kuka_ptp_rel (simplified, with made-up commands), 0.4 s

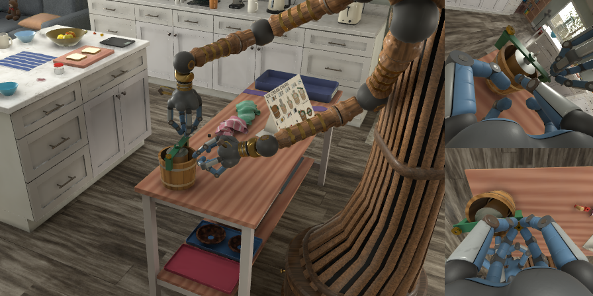R joints 34 59 -87 82 58 -88 -151, 731 -147 841, 0 0 -100, -95 -31 0, 15, tips 0 -17 178, 17 0 178, 1 18 178, -18 0 178. L joints 76 -42 -57 92 52 -28 82, 682 -44 787, 92 -25 -31, 30 -8 95, 15, tips 0 0 179, 34 0 132, 0 -34 132, -34 0 132. Torso joints 416. Base. Camera 615 1502 1714, -2 -87 -50, -100 1 2

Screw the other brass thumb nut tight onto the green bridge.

R: PTP_REL {A1 -0.08, A2 -0.42, A3 -0.23, A4 -0.64, A5 -0.37, A6 0.60, A7 -0.32}
R: GRIP(0.1)
L: GRIP(11.7)
